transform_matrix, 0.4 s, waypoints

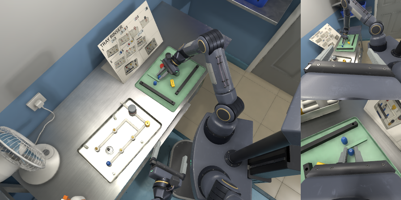R 440 -418 29, 55 49 -68, 66 -75 0, 21. L 321 99 376, -9 -94 -34, -92 21 -34, 110. Camera 390 261 1217, 6 -39 -92, -98 -20 2
right matrix: 0.507 0.663 0.551 0.440 0.447 -0.748 0.490 -0.418 0.737 -0.002 -0.676 0.029; gripper: 0.021
left matrix: -0.389 -0.917 -0.090 0.321 -0.276 0.210 -0.938 0.099 0.879 -0.340 -0.335 0.376; gripper: 0.110

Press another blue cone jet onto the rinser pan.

right matrix: 0.506 0.663 0.552 0.445 0.446 -0.749 0.490 -0.396 0.738 -0.001 -0.675 0.089; gripper: 0.000
left matrix: -0.390 -0.916 -0.090 0.321 -0.277 0.210 -0.937 0.099 0.878 -0.340 -0.336 0.376
